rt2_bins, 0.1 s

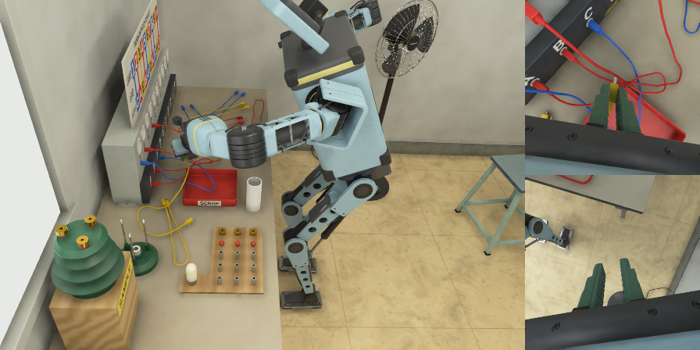R 108 -552 102, 22 12 -97, 49 -87 1, 22. L 515 145 121, 24 -46 -86, -88 -47 0, 11. Base. Camera 313 1429 1117, -4 -77 -64, -100 1 6

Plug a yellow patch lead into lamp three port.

0 128 128 128 128 128 128 205 131 121 130 128 127 147 254 128 128 128
